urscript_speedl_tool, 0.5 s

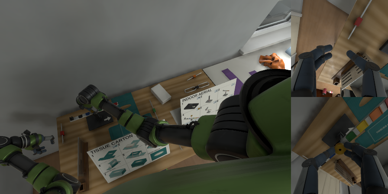R -337 773 352, 0 100 0, 96 0 -28, 21, tips 0 -19 144, 12 19 146, -12 18 146. L -571 817 143, 0 100 0, 72 0 69, 36, tips 0 27 145, 12 -26 146, -12 -26 146. Base. Camera 1708, 0 86 50, 100 0 0

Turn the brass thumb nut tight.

speedl(in_tool([0.001, 0.000, 0.001, 0.00, 0.00, 0.00]), a=5) # right
rq_move(193) # right
set_thumb([0.000, -0.014, 0.002]) # right
set_index([0.000, 0.009, 0.001]) # right
set_middle([0.000, 0.014, 0.001]) # right
speedl(in_tool([0.000, 0.000, 0.000, 0.00, 0.00, 0.00]), a=5) # left
rq_move(183) # left
set_thumb([0.000, 0.000, 0.000]) # left
set_index([0.000, 0.000, 0.000]) # left
set_middle([0.000, 0.000, 0.000]) # left
set_base([0.000, 0.000, 0.000])
